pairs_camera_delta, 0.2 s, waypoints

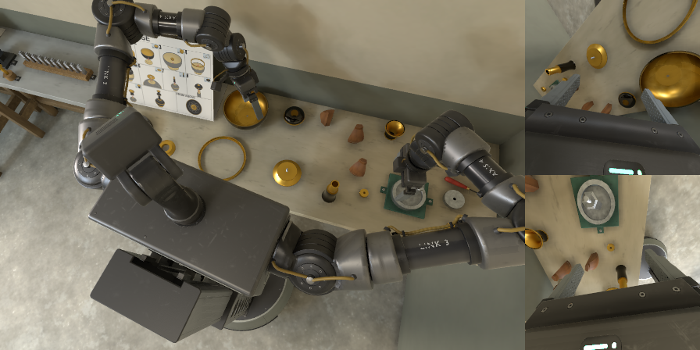R 402 10 904, 5 35 93, -12 93 -35, 110. L -32 -224 1004, 29 62 73, -38 -62 68, 110. Base. Camera 1098, -5 -35 -93

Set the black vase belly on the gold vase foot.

R: position x=+0 y=+0 z=+0 | L: position x=+3 y=-10 z=+4 rotation rx=+7.8 ry=-5.8 rz=+2.3
